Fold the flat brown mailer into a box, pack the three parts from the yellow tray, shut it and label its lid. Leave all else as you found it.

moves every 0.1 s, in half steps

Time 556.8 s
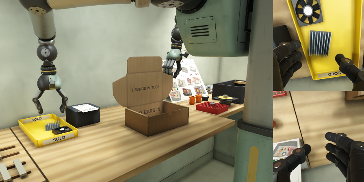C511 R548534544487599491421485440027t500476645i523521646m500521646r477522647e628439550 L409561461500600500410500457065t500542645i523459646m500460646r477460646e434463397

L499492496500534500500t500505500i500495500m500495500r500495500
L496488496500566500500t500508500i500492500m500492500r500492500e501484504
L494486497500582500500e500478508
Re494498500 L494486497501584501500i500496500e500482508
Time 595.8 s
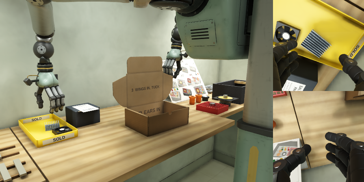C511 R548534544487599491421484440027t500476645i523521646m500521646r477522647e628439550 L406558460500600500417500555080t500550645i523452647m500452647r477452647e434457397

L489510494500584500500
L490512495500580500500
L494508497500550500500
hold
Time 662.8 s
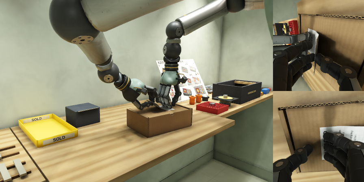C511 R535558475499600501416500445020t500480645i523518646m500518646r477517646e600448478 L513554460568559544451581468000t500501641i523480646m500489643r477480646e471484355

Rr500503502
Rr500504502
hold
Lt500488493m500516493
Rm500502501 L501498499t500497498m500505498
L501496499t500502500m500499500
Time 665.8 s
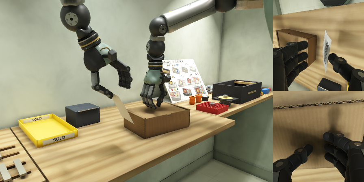C511 R517555464500600500416500445020t500480645i523518646m500518647r477518647e584450466 L483530410542587527427550453038t500528645i523472647m500472646r477472646e466459317

R503516497
R504508502 Lt500501500
R504504502
R504504502
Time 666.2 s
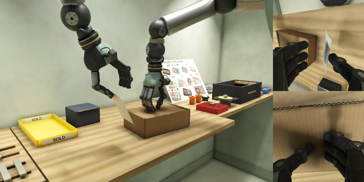C511 R517558463499600500416500445020t500480645i523518646m500518647r477518646e584452466 L483529410542587527427550453039t500528645i523472647m500472646r477472646e466459317

Lt500501500
Lt500502500
Rr500500501
hold
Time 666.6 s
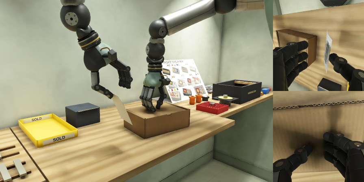C511 R517558463499600500416500445020t500480645i523518646m500518646r477518646e584452466 L483530410542587527427550453040t500529645i523472647m500472646r477472646e466459317

hold
Rt500501501
R507494505 L503498503
R511470506e501478499 L509496510501500499500
R523450514e518458511 L516494521503500497500
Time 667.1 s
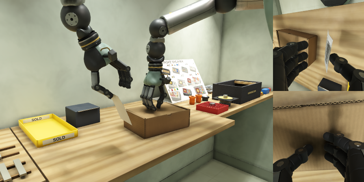C511 R518556464500600500416500445020t500481645i523518646m500518646r477518647e585449466 L484529411542586528428551453041t500530645i523472647m500472646r477472646e466459318

R550450528e541458530 L520492525502500496500
R572464543t500500499 L524492529503500494500t500500499
R581474550 L532492541505500493500e493498531
R585482552 L535492550506500492500
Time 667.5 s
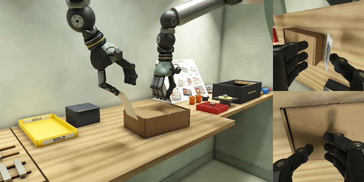C511 R530547472499600500416500445019t500481645i523518646m500518646r477518647e598441475 L488528418546584530430555454040t500530645i523472647m500472646r477472646e465459323

R585484555t500499500 L533490551506500492500
R572486543 L533490548506500492500
R539490522 L533490548506500492500
R513496505 L535492547506500492500t500500501
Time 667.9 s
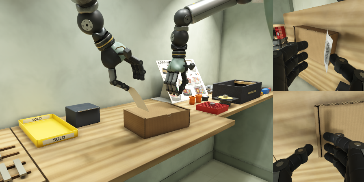C511 R544545481499600500416499445020t500481645i523518646m500518646r477518647e611438482 L496526429551579533434561456041t500530644i523472647m500472646r477472646e465460330

L533496548506500492500
L533500545506500492500
L533502543506500495500
L531502540504498496500t500499500
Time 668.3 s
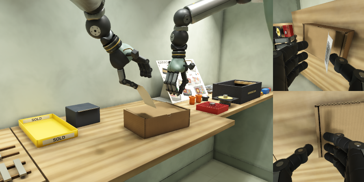C511 R544545481500600500416500445020t500480645i523518646m500518646r477518647e611439482 L502526440556575536437566459041t500530645i523472647m500472646r477472646e465463338

L529504538504498496500
L529506538504500496500e503508538
L530510535502500496500e505506538
L529510538502500496500
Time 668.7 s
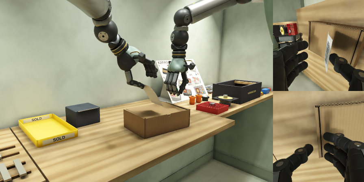C511 R544545481500600500416500445020t500480645i523518646m500518646r477518647e611438482 L507528447558572538439569460040t500530645i523472647m500472646r477472646e466465345

L531510537504500496500
L531508537504500496500
L530508535504500496500
L528508537504500496500
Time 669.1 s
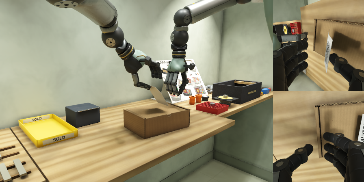C511 R544545481500600500416500445020t500480645i523518646m500518646r477518647e611438482 L514530456560569539442572462040t500530645i523472647m500472646r477472646e467468352

L528510537503500497500
L525506531503498497500
L515502516
L504500502
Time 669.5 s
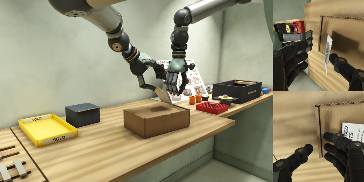C511 R544545481500600500416500445020t500480645i523518646m500518646r477518647e611438482 L519532463562567541444574463040t500530645i523472647m500472646r477472646e469471358

hold
hold
hold
hold
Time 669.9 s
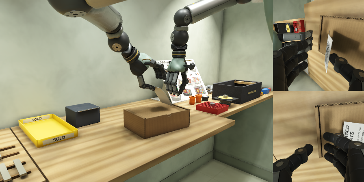C511 R544545481500600500416500445020t500480645i523518646m500518646r477518647e611438482 L519532463562567541444574463040t500530645i523472647m500472646r477472646e469471357

hold
hold
hold
hold
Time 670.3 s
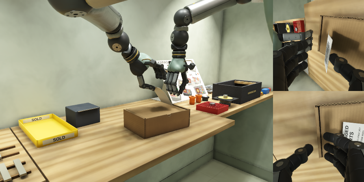C511 R544545481500600500416500445020t500480645i523518646m500518646r477518647e611438482 L519532463562567541444574463040t500530645i523472647m500472646r477472646e469471357

hold
L503510500
L503522500
L499528496501500499500
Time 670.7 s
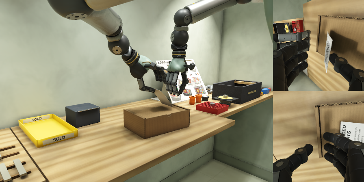C511 R544545481500600500416500445020t500480645i523518646m500518646r477518647e611438482 L519535463562567541444574463040t500530645i523472647m500472646r477472646e469472358

L492526491502500496500
L485530487502500496500
R499500496 L481530485503500497500
R478510482 L482532486t500500499
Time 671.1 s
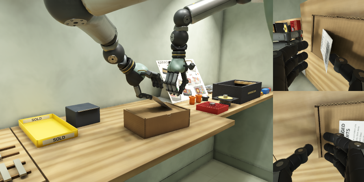C511 R544545480500600500416500445020t500480645i523518646m500518646r477518647e611439482 L515542460563565542446576464040t500530645i523472647m500472646r477472646e469475355

R456522470 L485532487
R449530465 L488534490
R458534468e446526473 L490532492
R471538477 L496526496
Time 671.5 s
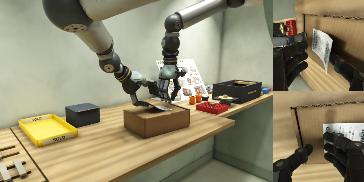C511 R533552474500600500416500445020t500480645i523518646m500518646r477518647e600444477 L512549458564565542446576464040t500529644i523472647m500472646r477472646e469478354

R484538485 L500520497500500500500
R495530494 L503510497t500501501
R500522497 Le500496508
R503510500
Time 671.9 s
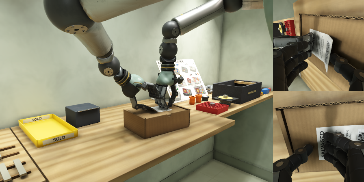C511 R531558472499600500416500445020t500480645i523518646m500518646r477517646e596448476 L512551458564564542446576465041t500531645i523472647m500472646r477472646e470479354

hold
Rr500502501 Lt500499500
hold
Lt500498500
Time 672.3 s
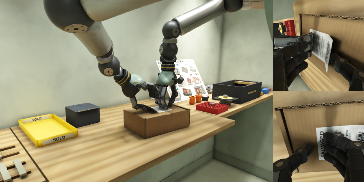C511 R531558472499600501416500445020t500480645i523518646m500518646r477517646e597448476 L512551458564564542446577465041t500531645i523472647m500472646r477472646e469479354

R506508500r500503501
L500498497
R504510502 L496498496
L490498492
